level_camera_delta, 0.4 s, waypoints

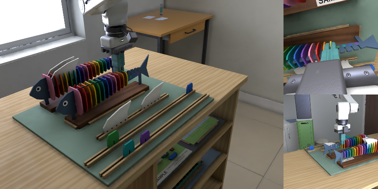R -84 354 830, 1 100 0, 65 -1 76, 3. Camera 1259, -1 48 88, 100 2 0

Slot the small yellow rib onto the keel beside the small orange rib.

R501500500500500500515
